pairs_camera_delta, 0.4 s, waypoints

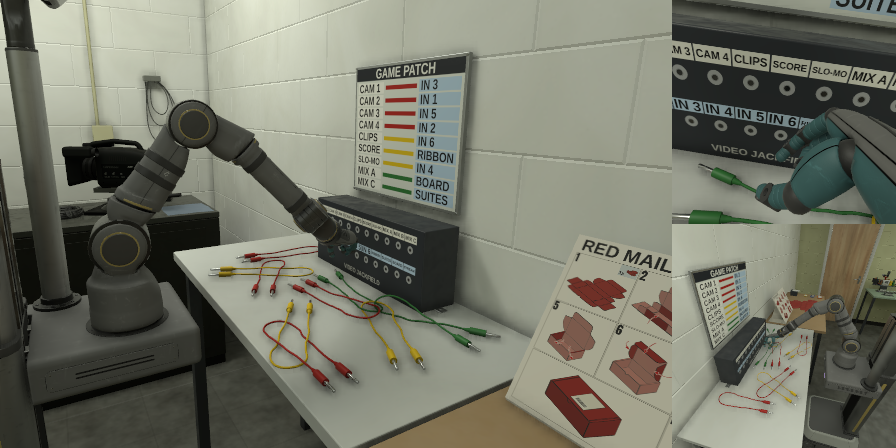R 11 77 1195, -16 62 77, 95 -10 28, 17, tips 13 19 104, 13 60 106, 5 37 63. Base. Camera 459, 1 -97 -24

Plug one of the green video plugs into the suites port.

position x=+14 y=+40 z=+66 rotation rx=+2.0 ry=-0.8 rz=+3.1 thumb thumb_x=+0 thumb_y=+0 thumb_z=+0 index index_x=+0 index_y=+0 index_z=+0 middle middle_x=+0 middle_y=+1 middle_z=+0 | base forward=+0 left=+0 turn_left=+0.0
